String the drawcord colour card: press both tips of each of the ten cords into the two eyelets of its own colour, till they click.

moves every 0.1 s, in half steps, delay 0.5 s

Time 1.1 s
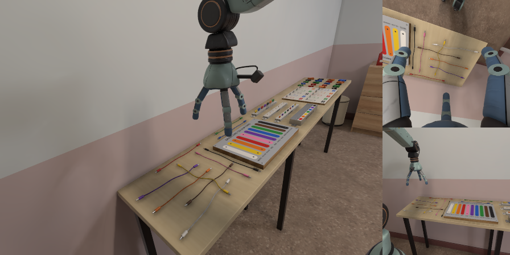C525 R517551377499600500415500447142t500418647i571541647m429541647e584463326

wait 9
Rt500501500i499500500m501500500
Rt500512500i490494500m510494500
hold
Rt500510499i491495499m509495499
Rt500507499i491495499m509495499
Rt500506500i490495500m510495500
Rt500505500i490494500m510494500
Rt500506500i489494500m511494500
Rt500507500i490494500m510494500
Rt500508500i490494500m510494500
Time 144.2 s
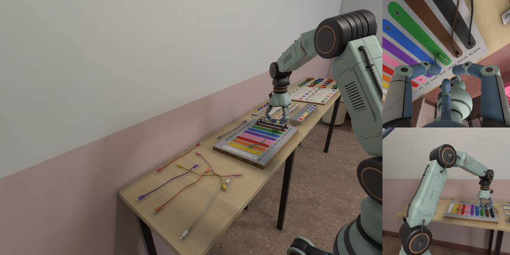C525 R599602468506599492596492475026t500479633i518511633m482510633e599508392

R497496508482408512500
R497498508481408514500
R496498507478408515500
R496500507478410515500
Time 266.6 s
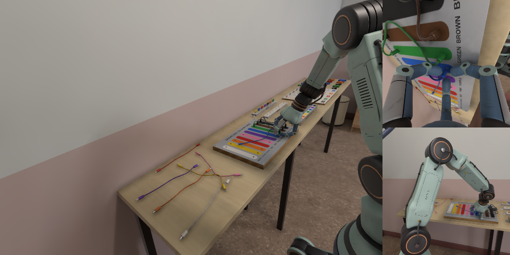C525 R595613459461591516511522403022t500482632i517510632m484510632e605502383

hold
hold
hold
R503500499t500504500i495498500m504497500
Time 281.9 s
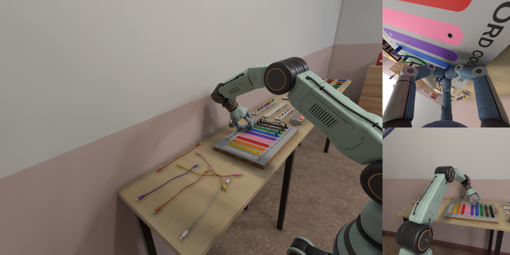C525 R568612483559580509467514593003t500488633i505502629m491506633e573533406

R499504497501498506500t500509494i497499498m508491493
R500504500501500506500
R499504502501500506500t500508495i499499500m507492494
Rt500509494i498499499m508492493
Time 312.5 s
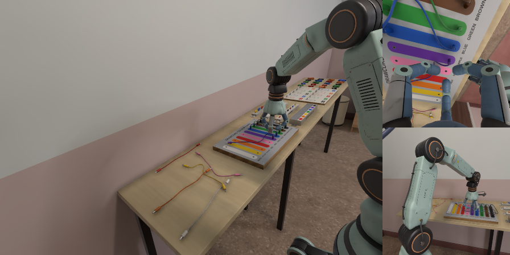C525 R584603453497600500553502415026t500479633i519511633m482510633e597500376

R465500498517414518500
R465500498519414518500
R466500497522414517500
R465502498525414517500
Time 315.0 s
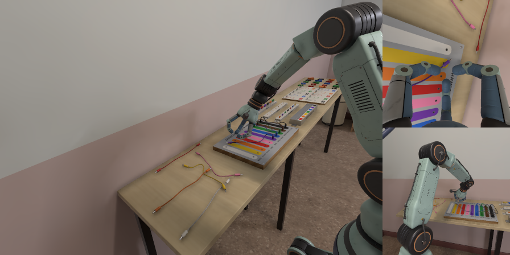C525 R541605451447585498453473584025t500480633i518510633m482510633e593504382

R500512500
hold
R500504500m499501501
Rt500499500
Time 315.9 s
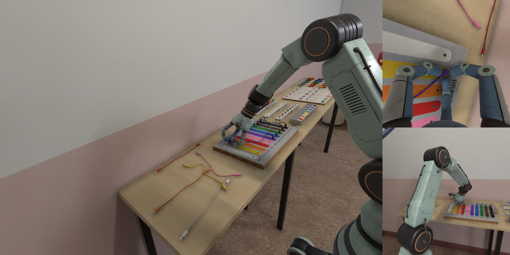C525 R535615452447585497453473584018t500483632i515509632m486509632e589508388

Rt500499500i496497500m499499500
Ri496497500m499499499
Rt500502499i499499500m502497498
Rt500505498i497499498m506496497
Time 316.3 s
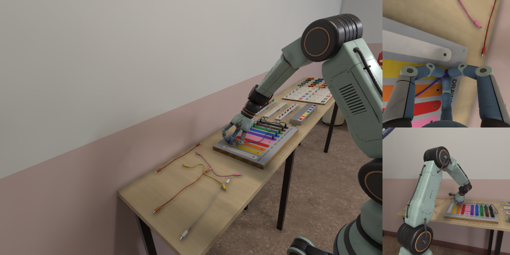C525 R535615452447585497453473584009t500488633i511507632m489507633e589508388

Rt500506497i497499497m506496496
Ri497498497m507495495
Rm506494495
Rt500504497i501500501m504494496
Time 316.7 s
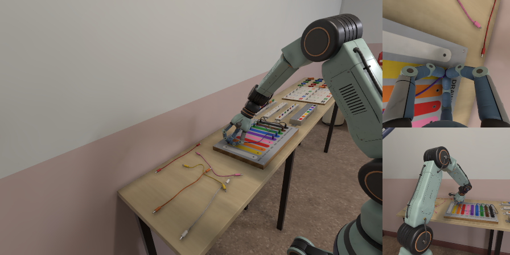C525 R534615452447585497453473584006t500488633i507504632m489507633e589508388

Ri501501502
hold
hold
hold
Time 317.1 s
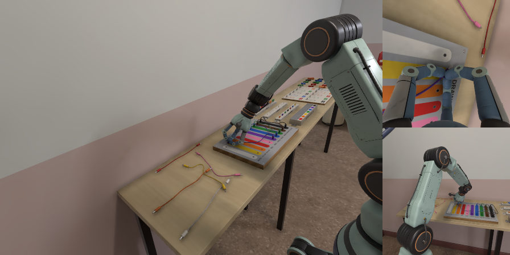C525 R535615452447585497453474584003t500489633i505503629m491508633e589508388

R507488500t500506496i498499500m506493495
R516472501m506493494
R525454509500500493500i497498499
R533440522501500484500t500506495
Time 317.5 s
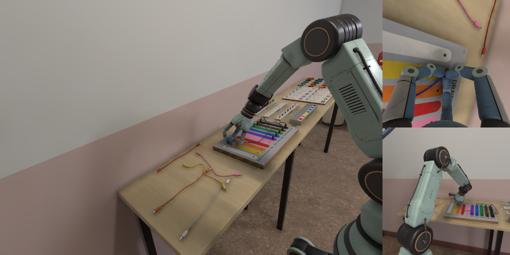C525 R535615452447585497453474584004t500489633i507504630m491507633e589508388

R538436544499502476500
R540436567499504468500t500507495m507492493
R540440584500506460500t500508494m508491492
R540446589501506455500t500509493i497499499m509491491
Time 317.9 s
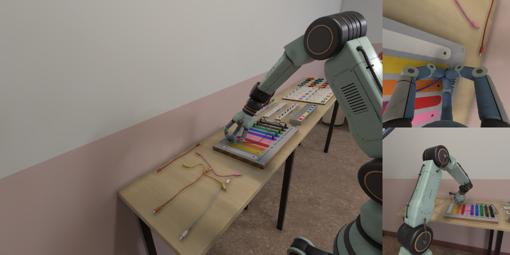C525 R537611452447585497453474585004t500489633i506504631m491507633e590507387

R545450587502506453500
R554454586502506453500
R564462581503506452500i498499500m509490491
R574472573504506450500
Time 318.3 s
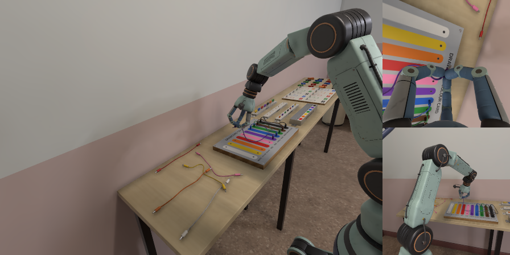C525 R546597463465594498451484586003t500489633i505503630m491507633e592506386

R585480563505506448500
R593488552504506450500
R597494542505506453500
R591504533505504456500i499499501m509490490
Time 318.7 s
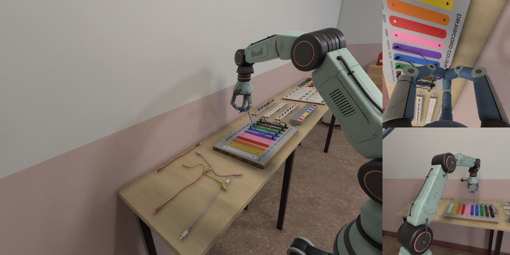C525 R560585483503600499453502588003t500489633i505503630m491507633e587519402

R533530500503502459500
R470556466503502463500
R430566449503502473500
R421564445503500485500t500507494i500501501m507491492
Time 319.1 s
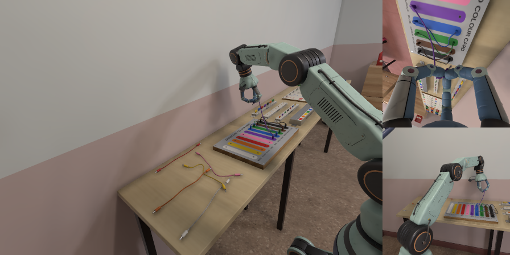C525 R578582494535594501460514590003t500489633i505503630m491507633e586529410

R426560449502500494500
R435554453t500508494
R452550461
R465546470
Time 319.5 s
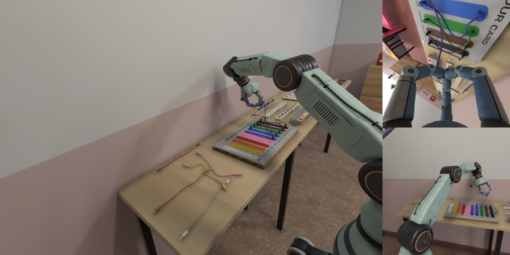C525 R582589492559580502467522592003t500489633i505503630m491507633e581533412

R478536478
R486524486
R494512494
hold
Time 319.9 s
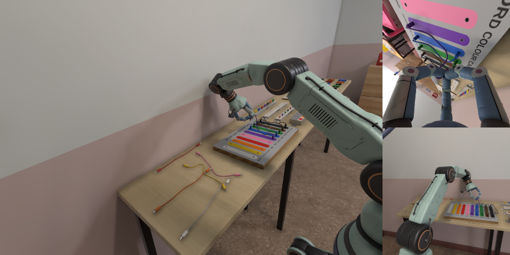C525 R566603481563577503469522592003t500489633i505503630m490506633e571534407

R500500500
hold
hold
hold
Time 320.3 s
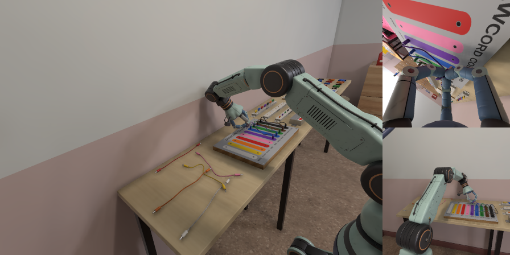C525 R563608477563577503469522592003t500489633i505503630m490506633e569535406

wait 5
R500502500498500499500
R502510501494500501500i500500502m508493492
R502518504491500503500
R503518502
R502514501
hold
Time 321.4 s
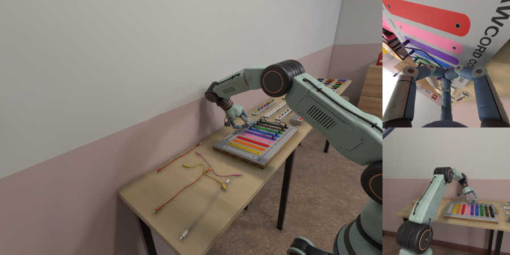C525 R563608477563578503469522592003t500489633i505503630m490506633e569535406

R500502500499500502500
Rt500509493i500499501m510492490
Ri499499501m511491490
Rt500510492m511491489
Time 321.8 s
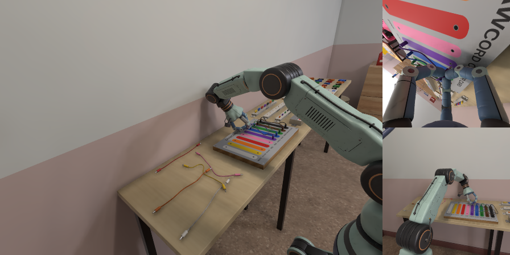C525 R563611478562578499469526591003t500489633i505503630m490506633e569538408

hold
hold
R500498500
R500496500
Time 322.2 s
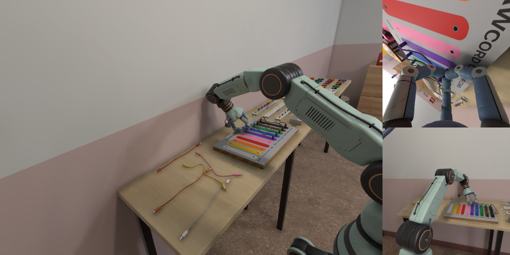C525 R563612477562579499468526591003t500489633i505503630m490506633e569538408

R501496498496500499500t500509493m510492490
R502498494491500499500t500507494i500500502m508493492
R502502494
R501504498497500498500
R500506500i500500501
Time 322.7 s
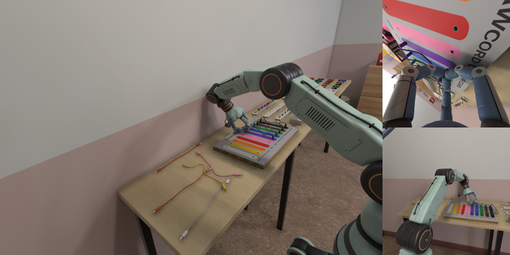C525 R563612477561579499468526591003t500489633i505503630m490506633e569538408

R500506500
hold
R500502500
hold
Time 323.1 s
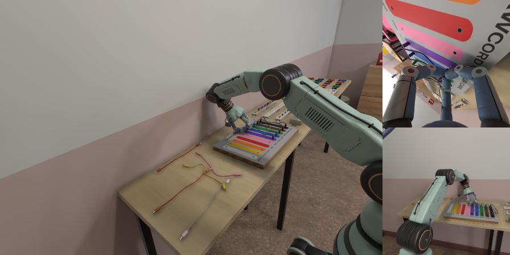C525 R564611477562578495469531590003t500489633i505503630m490506633e569539409

hold
R497500501501500503500
R496500499
R496500499501500503500
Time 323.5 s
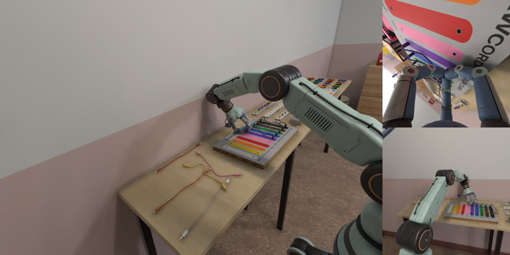C525 R564612477562578495469531590003t500489633i505503630m490506633e569540409

R494500501
R494502501
R496502499501498503500
R497502498501500506500t500508494i499499500m510492491
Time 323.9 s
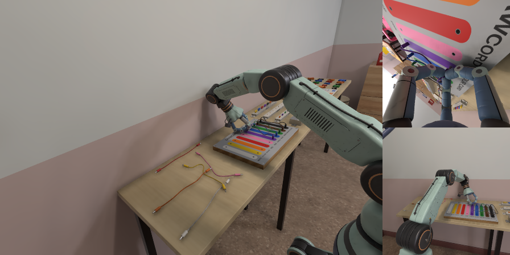C525 R563612477562579495468530590003t500489633i506503630m490506633e569539409

R498502499500500507500i498498499m510492490
R499504502500500507500t500509493i497498499m511491490
R499504504501500510500
R501504503
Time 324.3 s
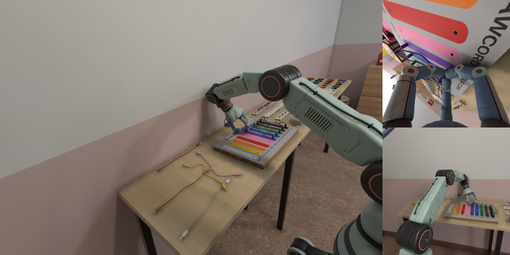C525 R562612477561579495468530590004t500489633i506504631m490507633e569540409

R502502501500500507500t500507495i499500500m508492492
R501502498500500507500
R502504497500500507500t500508494i498499499m509491491
R499504497501500506500t500509493m510490490
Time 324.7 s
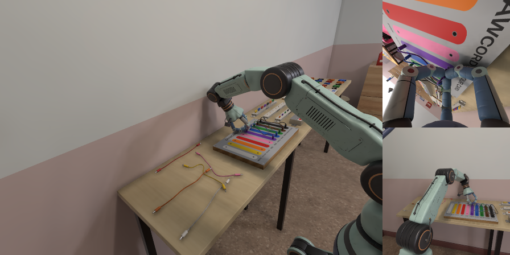C525 R562613477557582496466528590003t500489633i506503631m491507633e570537408

R500502500499500504500i497498498m511490490
hold
R499502502501500503500
hold
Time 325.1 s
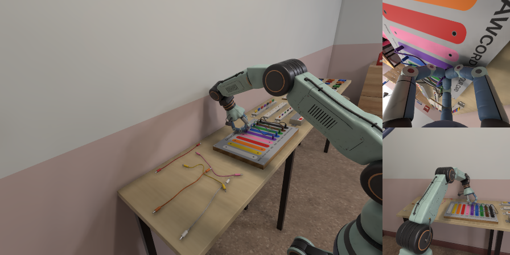C525 R562613477552585496465526590004t500489633i506503632m491507633e572535407

hold
Rt500507495i498499499m508492493
Rt500502499i499500500m503497498
Rt500499500i501501500m499501500
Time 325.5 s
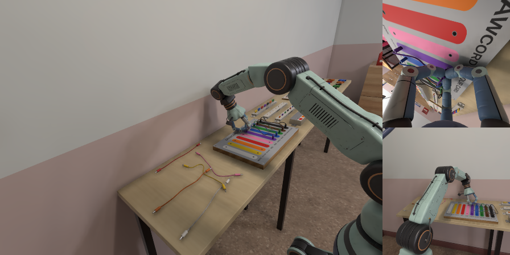C525 R562613477549587496464524590003t500489632i506503631m490507633e573534407

Rt500497500i503502500m497502500
R500502500t500495500i505503500m495503500
Rt500492500i509505501m493503500
Rt500495500m496501500
Rt500498500i508504502
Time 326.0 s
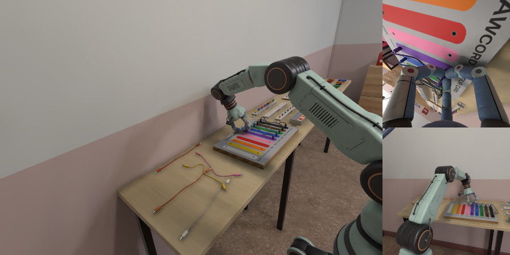C525 R562613477549587497464524590004t500489633i506503631m490507633e573533407

R500502500501504503500i507504502m500499500
R503500499506518513500i507504503
R506498499511536524500
R507496500513544530500i505504503
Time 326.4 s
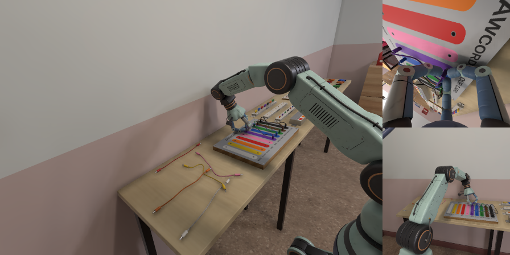C525 R562613477549587497464524590016t500482633i511506631m485510633e573533407

R507496500513546530500i500501500
R506494499513544530500i498499499
R506494499514544533500i497498499
R508494498514546533500
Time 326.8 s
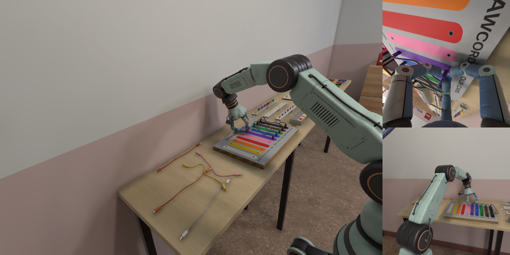C525 R562613477542590495471519594021t500481633i517509632m484510633e574532407

R508496498512542529500
R503498499508526517500
R500498500
hold
